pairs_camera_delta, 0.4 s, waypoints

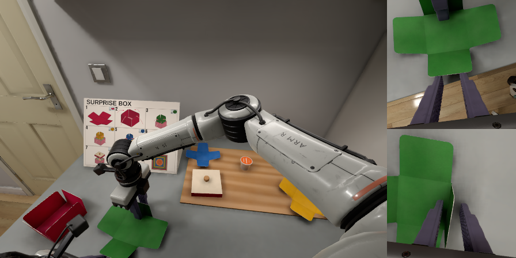R -179 278 549, 0 83 56, 26 -54 80, 30. L -221 345 410, 10 55 83, 97 15 -22, 30. Base. Camera 550, 0 -83 -56

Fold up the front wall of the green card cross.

R: position x=+0 y=+2 z=+1 rotation rx=+0.0 ry=+0.1 rz=+0.0 grip=+1 | L: position x=+13 y=-40 z=+33 rotation rx=+8.0 ry=+1.2 rz=-1.8 | base forward=+0 left=+0 turn_left=+0.0
